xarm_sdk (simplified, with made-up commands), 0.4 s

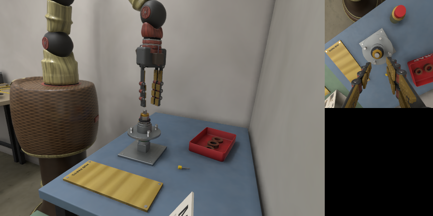R 495 -305 220, 0 0 -100, 79 61 0, 40. Base. Camera 522 -939 378, 3 96 -28, 100 -2 6
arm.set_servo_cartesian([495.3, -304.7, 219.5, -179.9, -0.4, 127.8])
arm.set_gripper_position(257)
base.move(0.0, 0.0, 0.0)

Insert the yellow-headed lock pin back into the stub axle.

arm.set_servo_cartesian([563.9, -359.8, 188.4, -180.0, -3.2, 147.8])
arm.set_gripper_position(169)
base.move(0.1, 0.2, 0.0)
